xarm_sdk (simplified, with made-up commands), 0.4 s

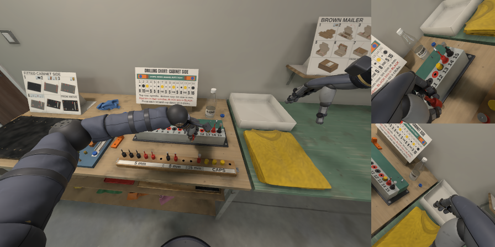R 480 -400 336, 0 0 -100, 98 17 0, 96, tips 15 -12 123, 21 106 124, 4 106 125, -13 107 122, -28 104 102. L 547 -36 130, -1 0 -100, -89 46 1, 9, tips 15 -33 124, 22 -60 126, 4 -56 125, -13 -52 121, -28 -54 109. Base. Camera 135 -1 580, 75 0 -66, -1 -100 0
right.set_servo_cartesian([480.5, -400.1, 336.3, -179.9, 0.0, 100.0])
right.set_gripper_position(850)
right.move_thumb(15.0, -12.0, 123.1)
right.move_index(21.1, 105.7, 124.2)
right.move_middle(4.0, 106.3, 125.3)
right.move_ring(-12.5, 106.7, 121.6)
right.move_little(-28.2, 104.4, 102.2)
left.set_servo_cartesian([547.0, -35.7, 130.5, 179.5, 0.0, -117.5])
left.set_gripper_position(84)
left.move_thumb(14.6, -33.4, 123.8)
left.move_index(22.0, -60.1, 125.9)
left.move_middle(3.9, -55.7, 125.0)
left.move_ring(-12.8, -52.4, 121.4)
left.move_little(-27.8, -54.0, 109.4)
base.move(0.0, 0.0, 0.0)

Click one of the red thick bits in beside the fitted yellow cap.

right.set_servo_cartesian([479.9, -400.0, 336.6, -179.9, -0.1, 100.0])
right.move_thumb(14.9, -12.0, 123.1)
left.set_servo_cartesian([630.7, -89.9, 135.1, 179.9, 0.0, -117.5])
left.set_gripper_position(0)
left.move_thumb(16.7, -53.4, 116.8)
left.move_index(20.0, -45.0, 119.9)
left.move_middle(3.9, -49.7, 122.0)
left.move_ring(-12.8, -52.5, 121.4)
left.move_little(-27.8, -53.9, 109.5)
